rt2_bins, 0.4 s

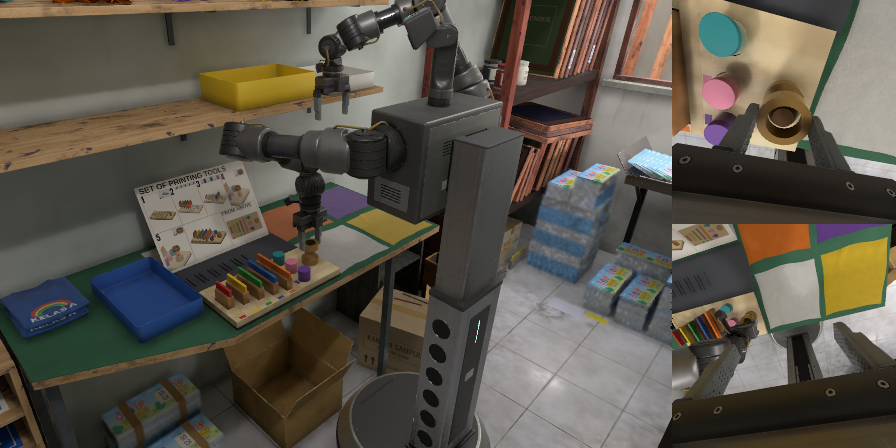R 457 6 490, 0 0 -100, 0 -100 0, 110. L 370 178 101, 0 0 -100, 2 -100 0, 57. Base. Camera -699 1100 895, 64 -62 -46, -69 -72 2

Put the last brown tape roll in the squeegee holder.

0 128 128 128 128 128 128 0 128 128 120 128 128 128 136 128 128 128
